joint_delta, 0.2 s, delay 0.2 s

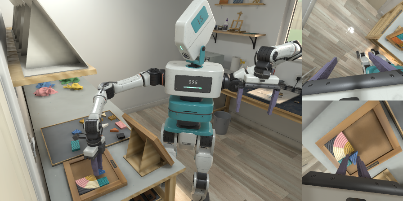R joints 78 54 -88 67 -93 80 105, 535 -429 68, 0 0 -100, -100 3 0, 31. L joints -11 130 37 114 -46 91 -138, 340 281 382, 0 0 -100, 0 -100 0, 128. Torso joints 395. Base. Camera 1253 -22 804, -90 -17 -41, -19 98 1

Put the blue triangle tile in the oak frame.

R496482500478497495514490 B500500500
